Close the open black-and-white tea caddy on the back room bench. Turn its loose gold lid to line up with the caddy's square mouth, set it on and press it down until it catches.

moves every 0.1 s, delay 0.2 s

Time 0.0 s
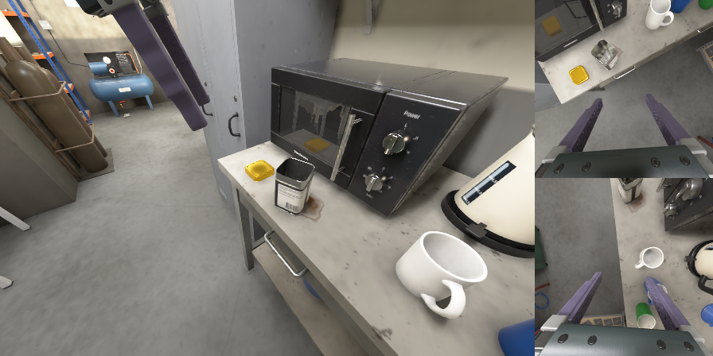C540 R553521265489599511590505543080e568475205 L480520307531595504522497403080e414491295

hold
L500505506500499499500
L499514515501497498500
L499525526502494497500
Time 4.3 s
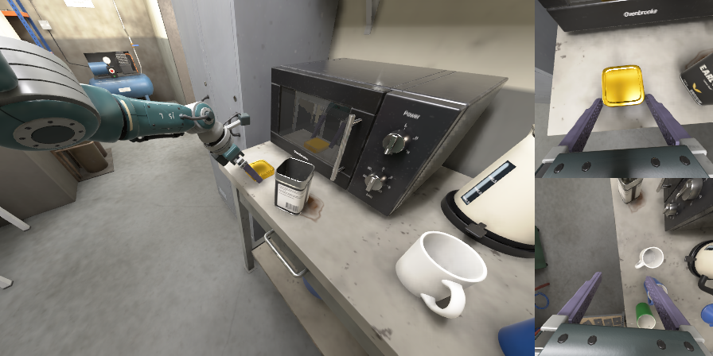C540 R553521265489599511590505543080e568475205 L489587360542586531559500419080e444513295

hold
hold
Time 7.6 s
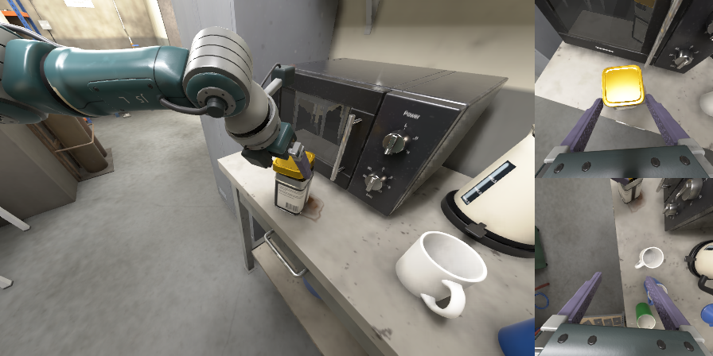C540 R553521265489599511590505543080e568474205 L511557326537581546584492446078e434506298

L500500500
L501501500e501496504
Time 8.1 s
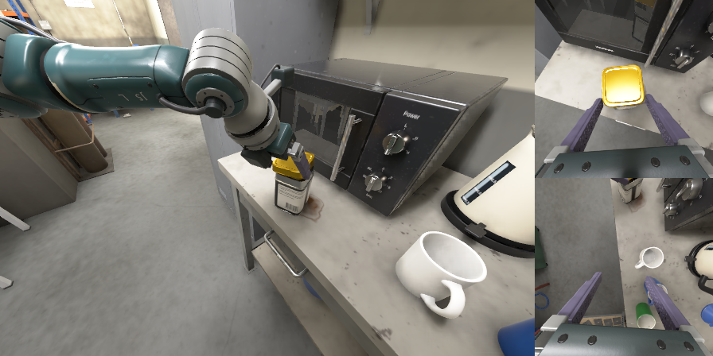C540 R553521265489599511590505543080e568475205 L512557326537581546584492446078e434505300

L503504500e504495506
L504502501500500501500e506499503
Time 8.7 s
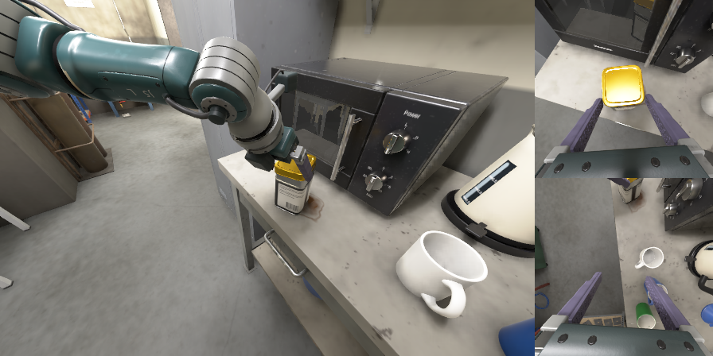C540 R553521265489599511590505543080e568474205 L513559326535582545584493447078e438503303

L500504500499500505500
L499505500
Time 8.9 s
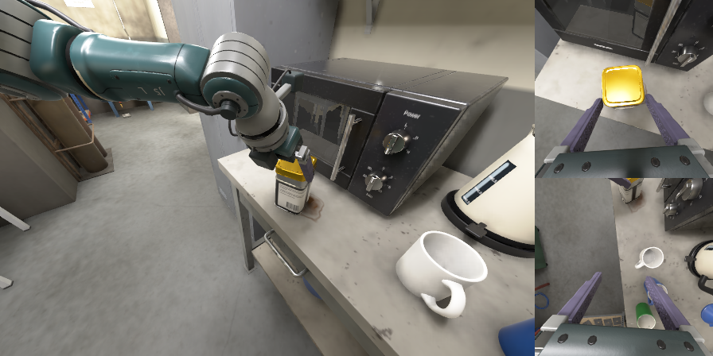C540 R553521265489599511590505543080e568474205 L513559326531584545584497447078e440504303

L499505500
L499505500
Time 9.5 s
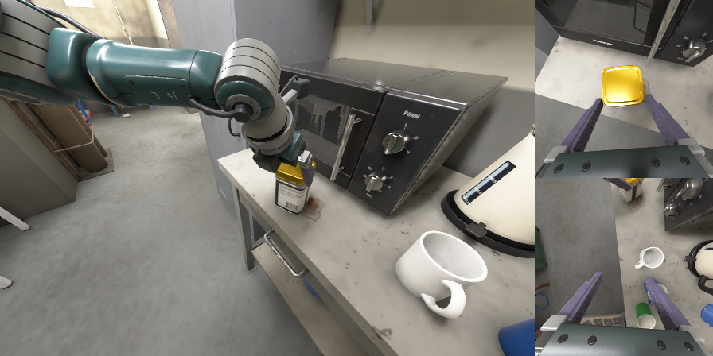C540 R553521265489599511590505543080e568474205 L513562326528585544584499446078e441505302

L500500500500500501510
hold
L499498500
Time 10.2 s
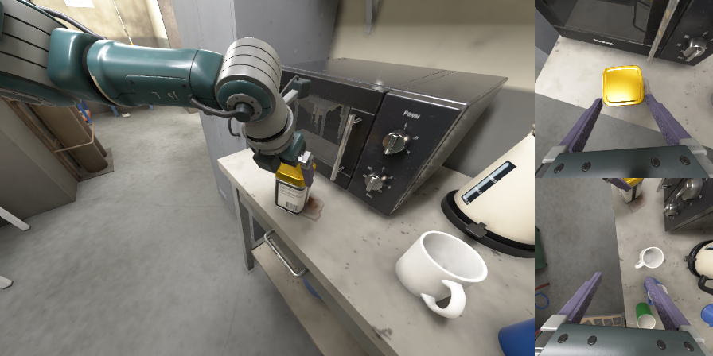C540 R553521265489599511590505543080e568474205 L513560325528586544584500446080e441504303

L505487508499499501460
L508492512500500500460
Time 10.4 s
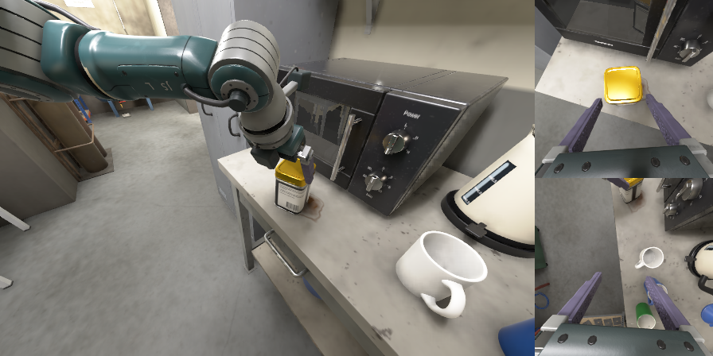C540 R553521265489599511590505543080e568474205 L512557325528586544585500447080e441503304

L509497514
L509501514500500500460
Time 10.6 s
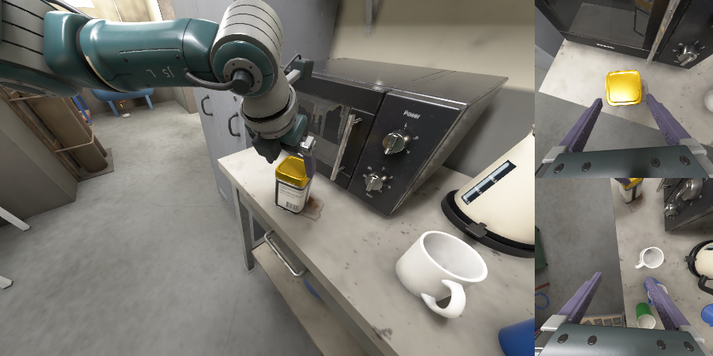C540 R553521265489599511590505543080e568474205 L513554327526586543585500447077e442502305

L508504513500500500460
L507507510500500500462
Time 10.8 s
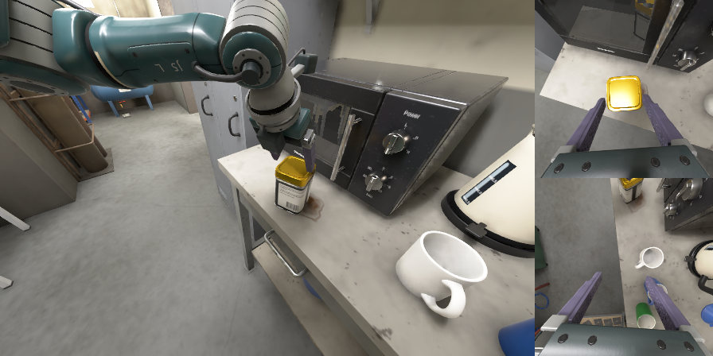C540 R553521265489599511590505543080e568474205 L515554329527586543585500447059e444503305

L504508507
L502508504
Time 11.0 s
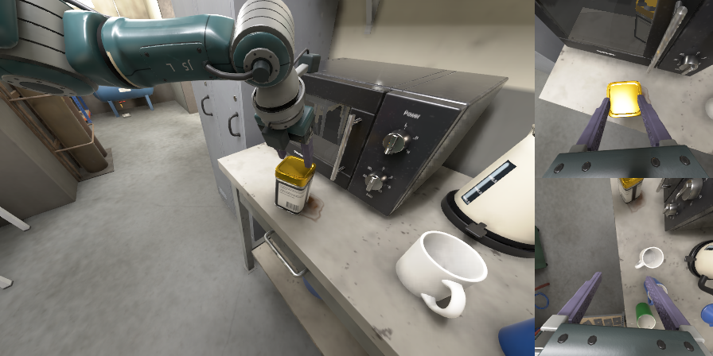C540 R553521265489599511590505543080e568474205 L517555332527586543585500447041e445503305

L501507502
L500507500
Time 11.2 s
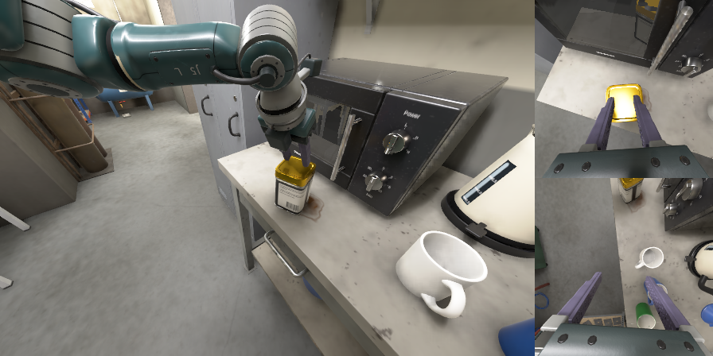C540 R553521265489599511590505543080e568474205 L517556333527586543585500447025e446504305

L500506499
L499506499
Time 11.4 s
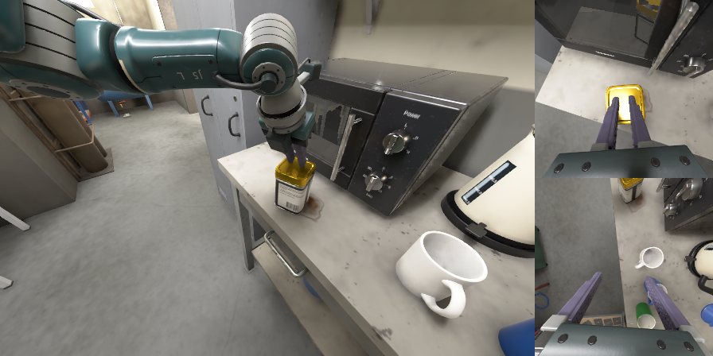C540 R553521265489599511590505543080e568474205 L518558333527586543585500447016e446504304

L499507499
L499508498
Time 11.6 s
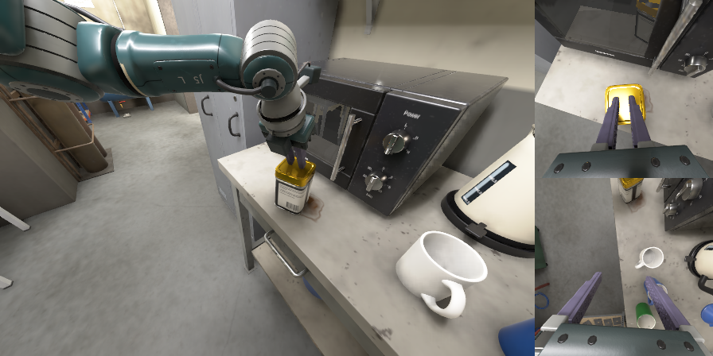C540 R553521265489599511590505543080e568474205 L518558333527586544585500447016e446504304

hold
hold
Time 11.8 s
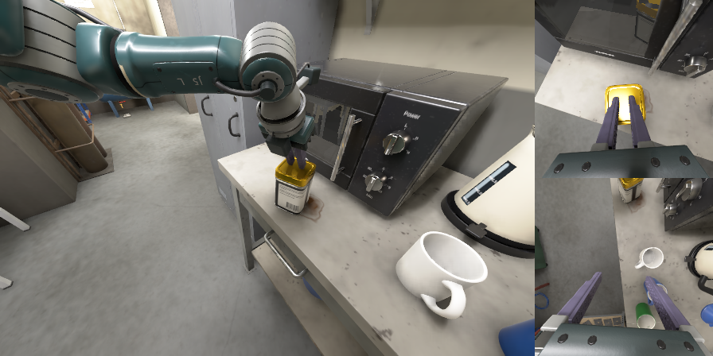C540 R553521265489599511590505543080e568475205 L518559333528586544585500447016e446504304

L498498498
L497488497499500501540
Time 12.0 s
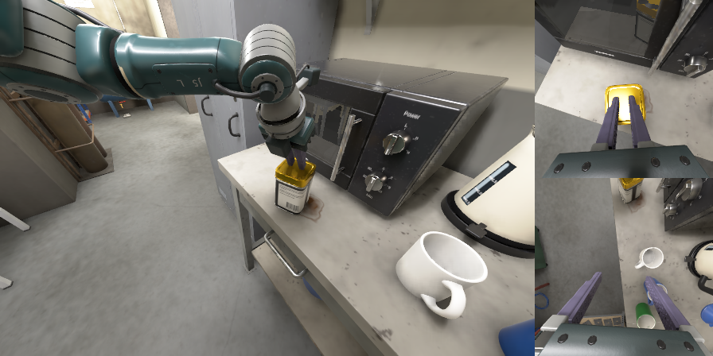C540 R553521265489599511590505543080e568475205 L518559333528585544585500447016e446504304

L495473492500500501540
L492461488500500500540
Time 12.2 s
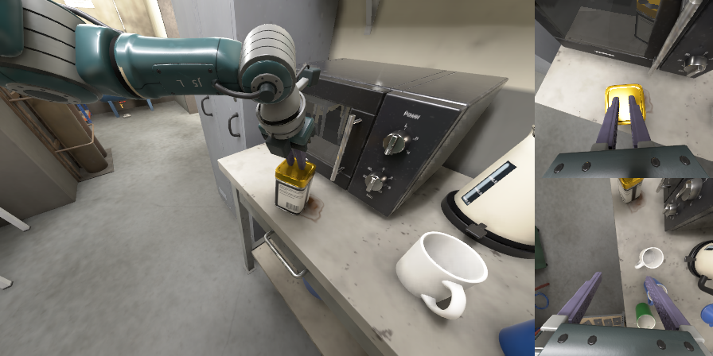C540 R553521265489599511590505543080e568475205 L517558333527586544585500447016e445504304

L488458481500500500540
L485462477500500500540
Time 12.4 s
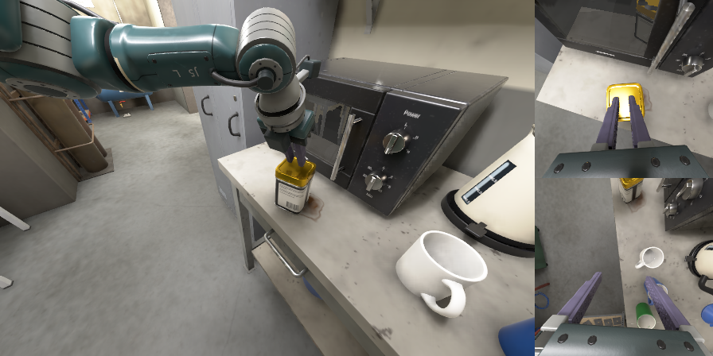C540 R553521265489599511590505543080e568474205 L516553331527586544585501447016e444502306

L484469475500500500540
L485476476500500500540
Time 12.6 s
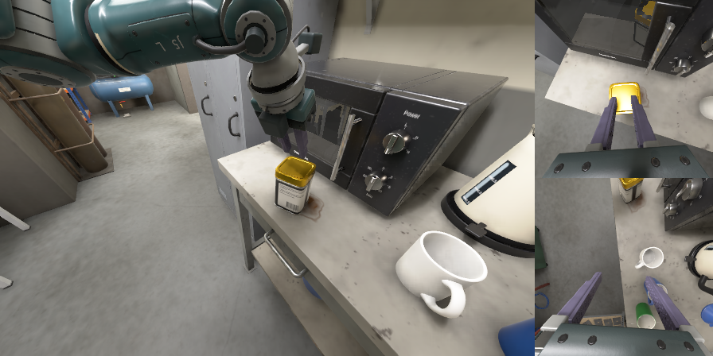C540 R553521265489599511590505543080e568474205 L514545328527586544585500447034e442499307

L488484482499499501533
L491490487
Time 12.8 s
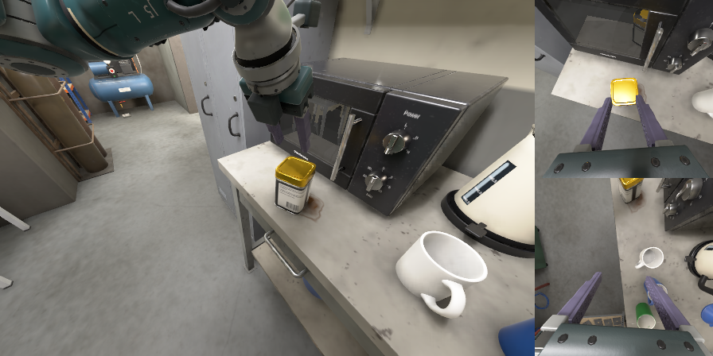C540 R553521265489599511590505543080e568474205 L511539323528585544585500447052e440497307

L495495493
L498498496500500500500
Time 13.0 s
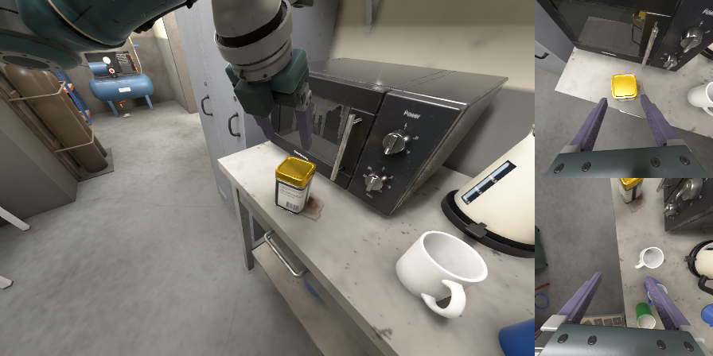C540 R553521265489599511590505543080e568474205 L509536320527586544585500447070e440497308

hold
L500500500
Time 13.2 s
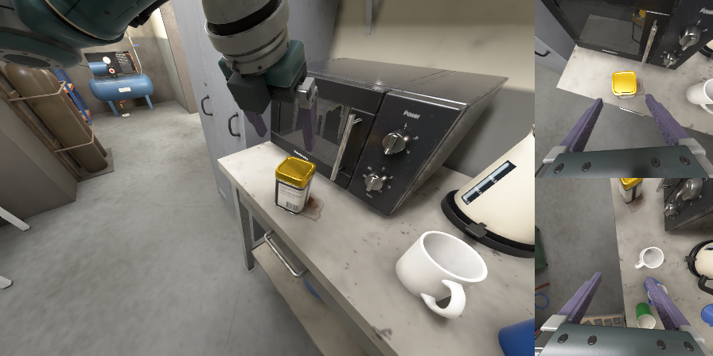C540 R553521265489599511590505543080e568474205 L508535318527586543585500447080e440497308

hold
hold
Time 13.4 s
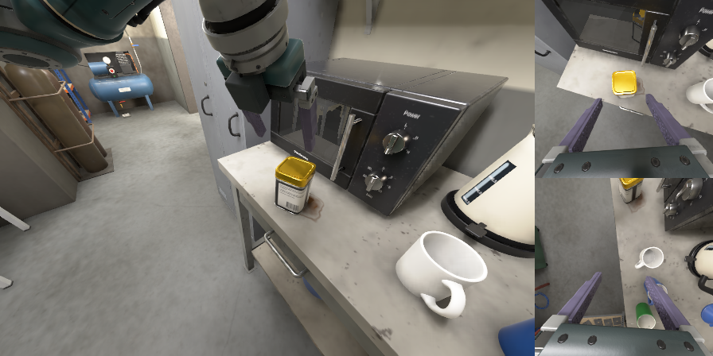C540 R553521265489599511590505543080e568474205 L508535318527586544585500447080e440497308

hold
hold
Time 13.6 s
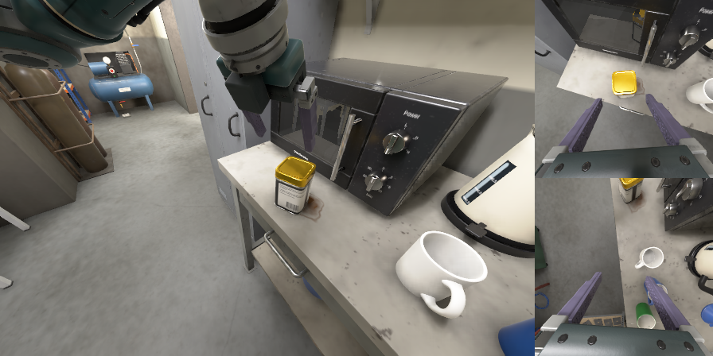C540 R553521265489599511590505543080e568474205 L508535318527586544585500447080e440497308

hold
hold
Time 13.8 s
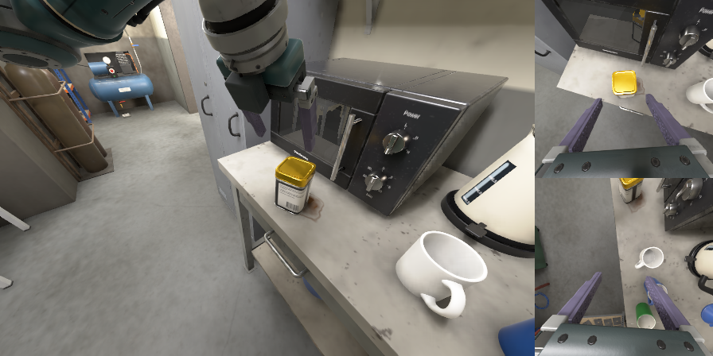C540 R553521265489599511590505543080e568474205 L508535318527586544585500447080e440497308

hold
hold
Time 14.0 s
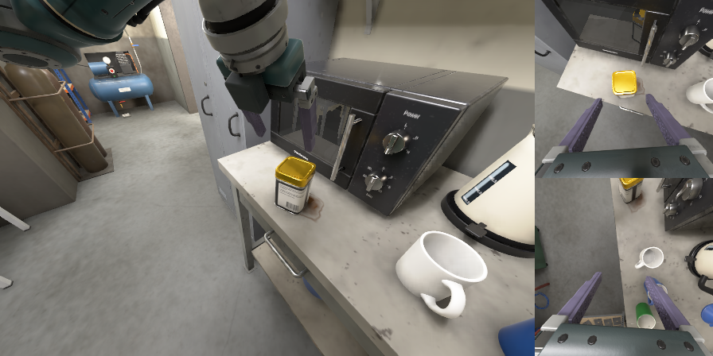C540 R553521265489599511590505543080e568474205 L508535318527586544585500447080e440497308

hold
hold
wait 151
done
